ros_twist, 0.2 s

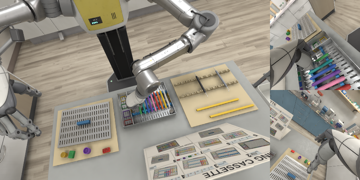R 680 -208 395, 0 0 -100, 100 0 0, 104, tips 9 -10 133, 25 112 135, 7 113 135, -11 113 131. L 578 66 33, 0 19 -98, -1 98 19, 3, tips 16 -37 135, 17 -64 135, 7 -49 68, -11 -46 60. Base. Camera 882 85 721, -50 -2 -87, 21 97 -15

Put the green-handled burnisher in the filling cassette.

right_twist: {linear: {x: 0.000, y: 0.000, z: 0.000}, angular: {x: 0.00, y: 0.00, z: 0.00}}
right_gripper: {position: 0.104}
right_thumb: {thumb_x: 0.000, thumb_y: 0.000, thumb_z: 0.000}
right_index: {index_x: 0.000, index_y: 0.000, index_z: 0.000}
right_middle: {middle_x: 0.000, middle_y: 0.000, middle_z: 0.000}
right_ring: {ring_x: 0.000, ring_y: 0.000, ring_z: 0.000}
left_twist: {linear: {x: 0.000, y: -0.001, z: 0.002}, angular: {x: 0.00, y: 0.00, z: 0.00}}
left_gripper: {position: 0.007}
left_thumb: {thumb_x: -0.003, thumb_y: 0.006, thumb_z: 0.000}
left_index: {index_x: 0.000, index_y: 0.000, index_z: 0.000}
left_middle: {middle_x: 0.000, middle_y: 0.000, middle_z: 0.000}
left_ring: {ring_x: 0.000, ring_y: 0.000, ring_z: 0.000}
cmd_vel: {linear: {x: 0.000, y: 0.000}, angular: {z: 0.00}}
